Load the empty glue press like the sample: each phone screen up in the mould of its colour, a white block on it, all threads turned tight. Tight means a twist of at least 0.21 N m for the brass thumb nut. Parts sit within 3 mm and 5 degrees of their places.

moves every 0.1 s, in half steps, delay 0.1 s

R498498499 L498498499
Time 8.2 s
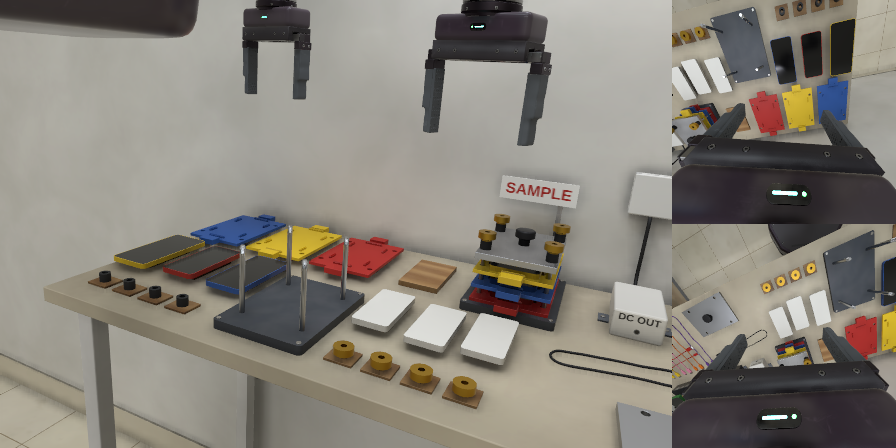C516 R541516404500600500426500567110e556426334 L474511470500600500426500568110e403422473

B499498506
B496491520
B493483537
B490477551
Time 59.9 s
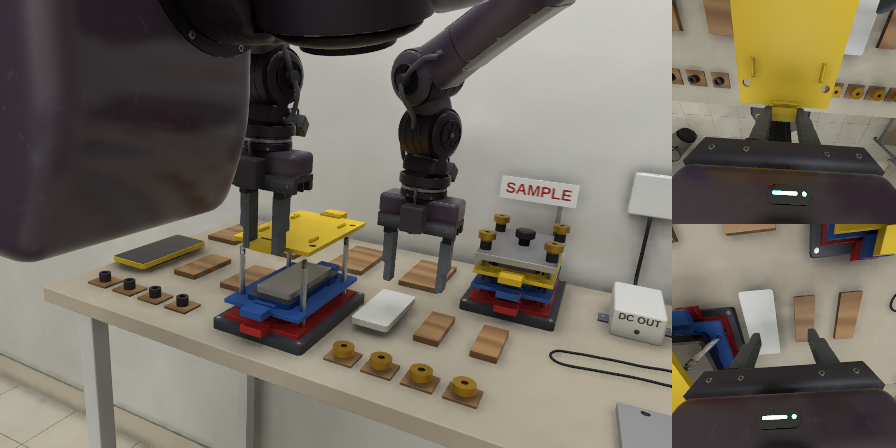C516 R532573429500600500590500456067e559466370 L479558413500600500590500456034e419459445

L492506487
L496510495
L497512498
L498510499
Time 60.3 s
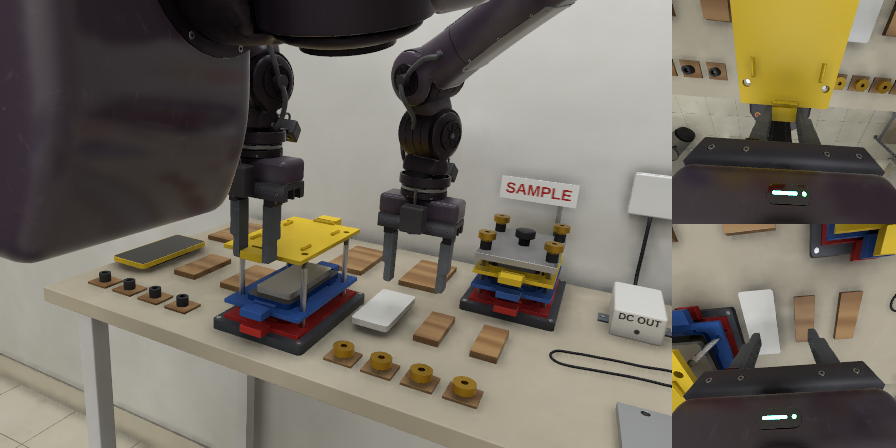C516 R532573429500600500590500456067e559466370 L477559409500600499590500456034e420459445

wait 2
L497498500
hold
L498502499
L498518499
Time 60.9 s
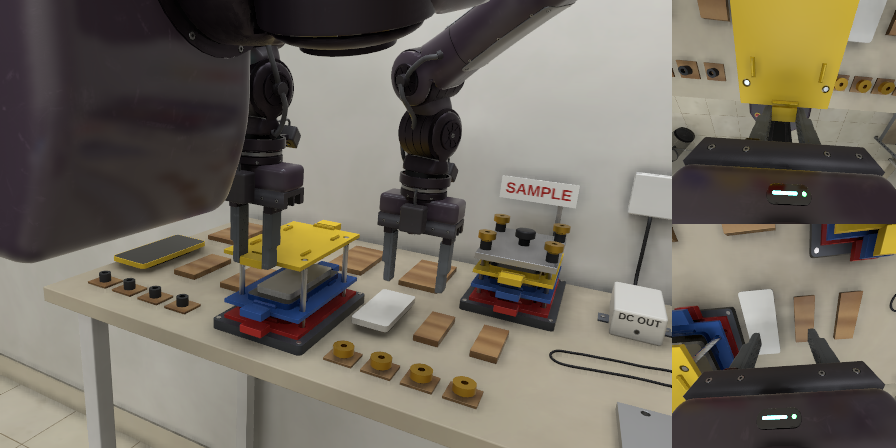C516 R532573429500600500590500456067e559466370 L477561409500600499590500456034e421460445

L498534499
L498542499
L498540499
L497530498
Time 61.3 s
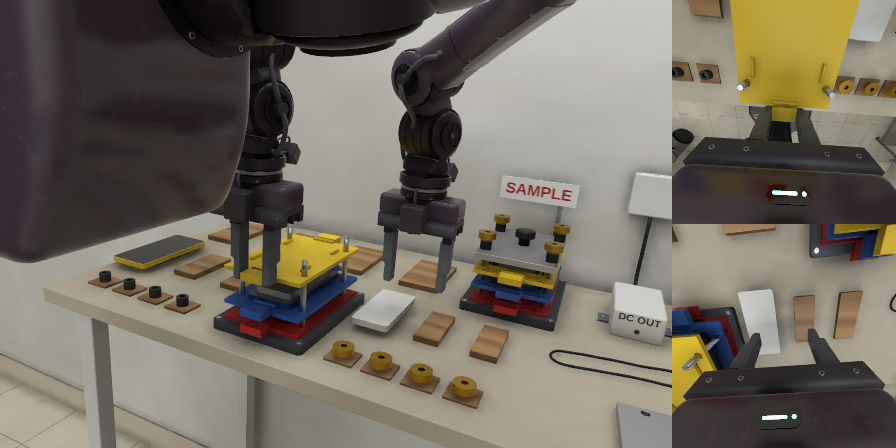C516 R532573429500600500590500456067e559466370 L477568409500600499590500455034e423465446

L497522498501500498512
L498510499
hold
hold
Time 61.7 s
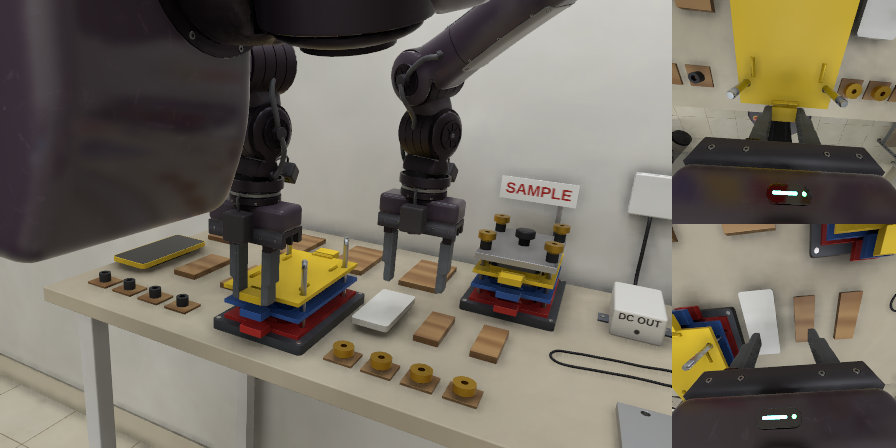C516 R532573429500600500590500456067e559466370 L477573409501600500590499456034e424468446

hold
hold
hold
hold
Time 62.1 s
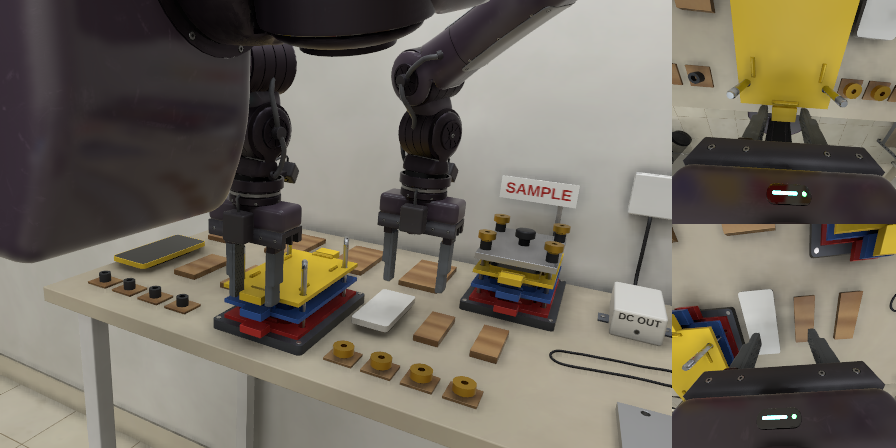C516 R532573429500600500590500456067e559466370 L477573409501600500590499456046e424468446

R485492504 L497478500
R472488511 L494456505
R462490517 L479440522
R460498517 L463436543500500500540e435454504
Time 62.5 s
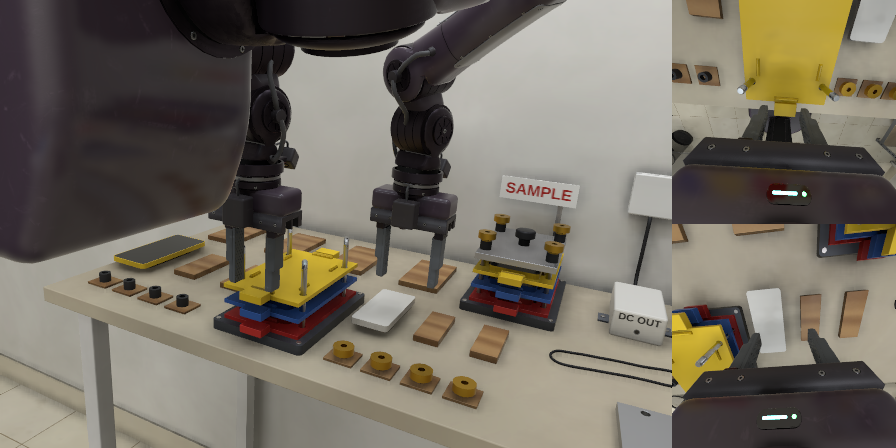C516 R528571431500600500590500456067e558466372 L476567410501600500590499455046e422465446

R469512512 L451450563500500500540
R484526505 L439470575499500502540
R494528501 L436486582499500502540
R498522499 L434496585502500501528
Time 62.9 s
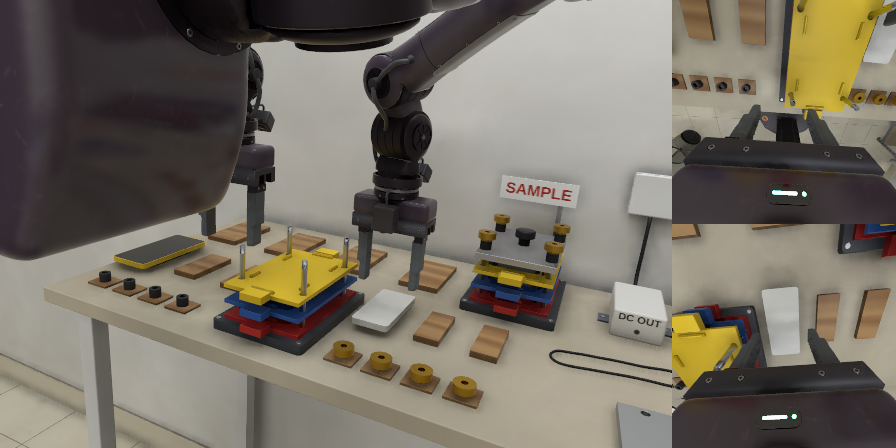C516 R523575433500600499590500456067e554468377 L465557425501600499590499455074e404458447

R498512499 L435502584
L436506582e427506491
L435508584e437506488
L435510584e444510488
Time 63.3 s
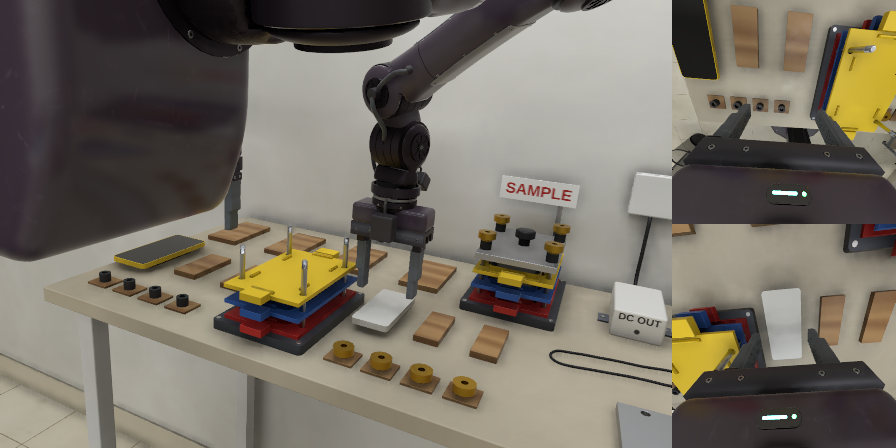C516 R523578434500600500590500456067e554470378 L450558445500600500589500455094e384459446

L435510584e451512489
L435510584e460512490
L436514582e466516492
R501500496 L437518581e472530497
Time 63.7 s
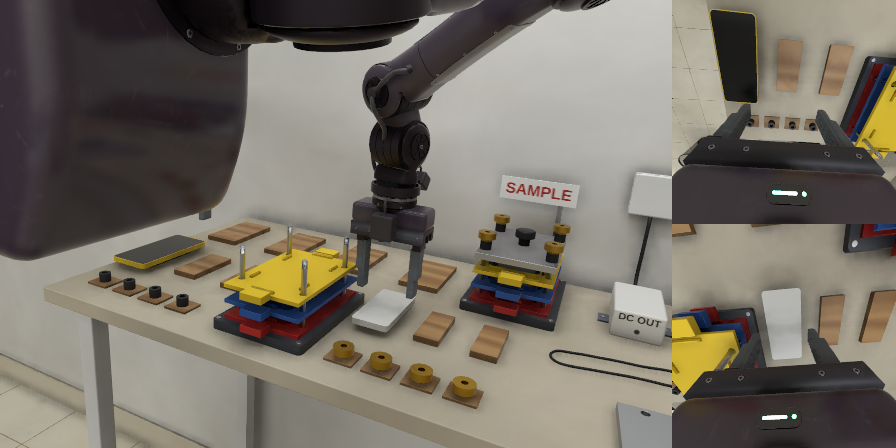C516 R523578434500600500590500456067e554470377 L436561464500600500590500455094e372461443

L440528577
L447540571e495534506
L463550550e503538510
L479552524e512532511
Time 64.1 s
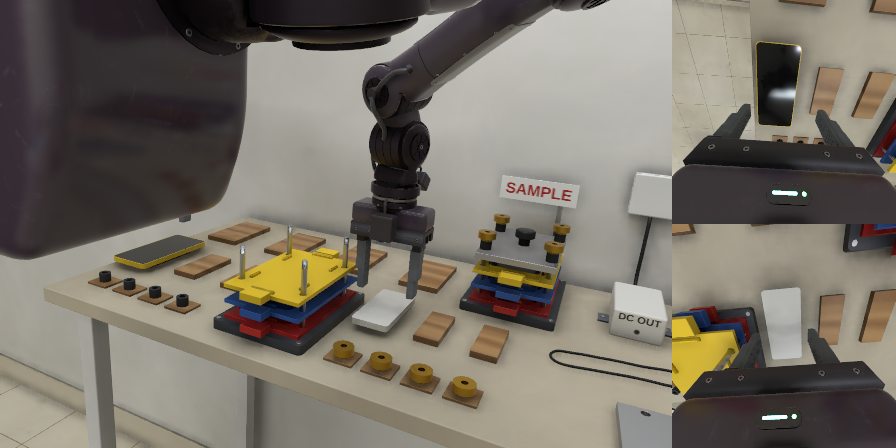C516 R523578433500600500590500456067e554470377 L423569481500600500590500456094e367468443

L492542507e508532509
L500528500e505526506
L500514497500498500500e508518506
L501502498
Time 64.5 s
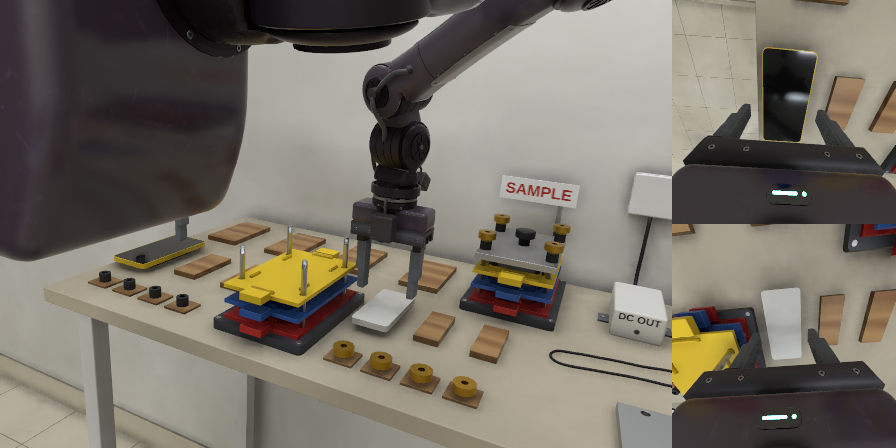C516 R523578433500600500590500456067e554470377 L421578483500600500590500455094e367475444

hold
hold
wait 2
L502498497
R502498497 L504496495
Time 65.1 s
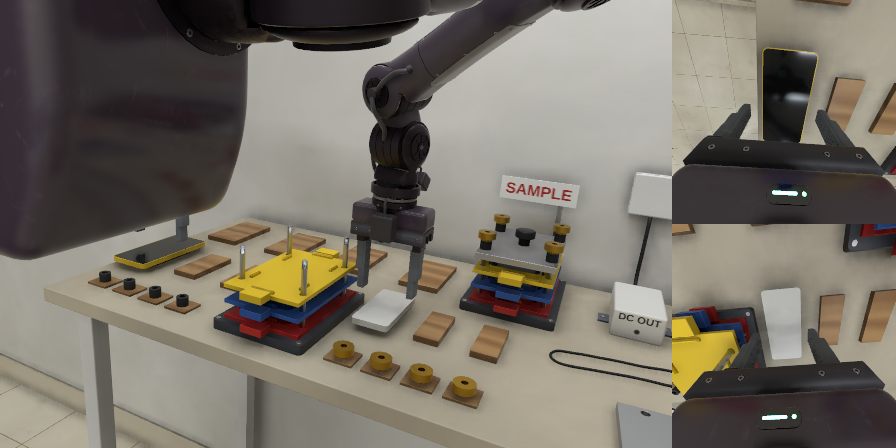C516 R523578433500600500590500456067e554470377 L421578483500600500590500456094e367476444

hold
hold
hold
R501510498 L502510497
R501522498 L502520497
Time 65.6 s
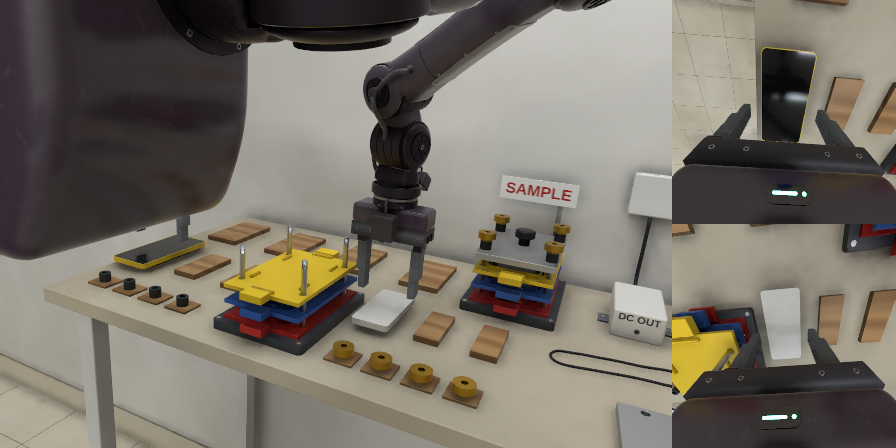C516 R523578433500600500590500456067e554470377 L422578483500600500590500456094e367476444

R501526498 L502524497
R501524498 L502524497
R501522496 L502522497
R502518497 L501518496
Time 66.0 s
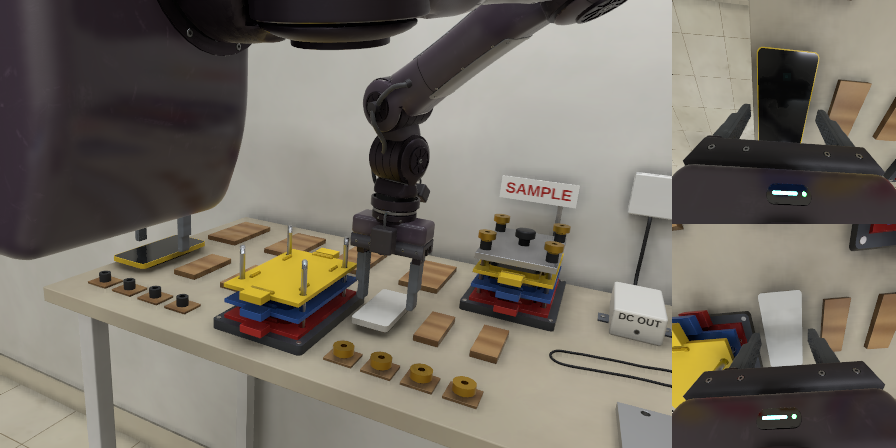C516 R523583434500600500590500456067e554473379 L422583483500600500590500456094e369478445

R501510498 L500508497
hold
R500498497
R500498497503500500460 L500498497500500500460
